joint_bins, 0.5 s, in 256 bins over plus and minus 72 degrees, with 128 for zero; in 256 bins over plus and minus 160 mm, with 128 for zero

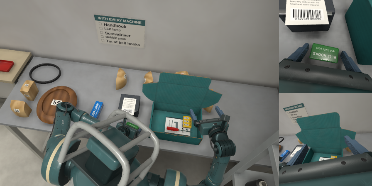R joints 25 30 24 137 -118 90 1, 445 -279 1144, 87 41 -27, 43 -90 1, 110. L joints 65 33 -100 127 -164 86 93, 414 61 838, 67 -10 -73, -14 -99 0, 97. Torso joints 369. Base. Camera -124 -139 1964, 56 17 -81, 30 -95 2

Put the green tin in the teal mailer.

128 128 128 128 128 128 128 255 129 128 127 128 128 128 129 178 128 128 128 128
